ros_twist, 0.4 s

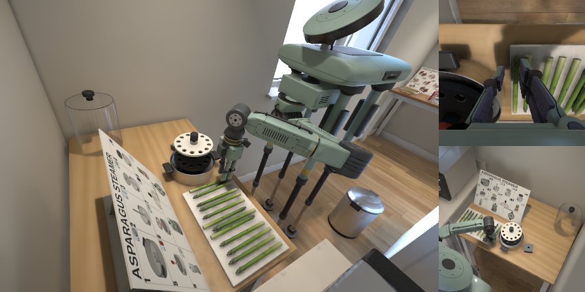R 586 92 891, 6 0 -100, -4 100 0, 26. Base. Camera 925 543 1423, -45 -67 -59, -87 47 12

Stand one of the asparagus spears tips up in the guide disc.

twist: {linear: {x: 0.000, y: -0.010, z: -0.028}, angular: {x: 0.02, y: 0.00, z: 0.00}}
gripper: {position: 0.026}
cmd_vel: {linear: {x: 0.000, y: 0.000}, angular: {z: 0.000}}
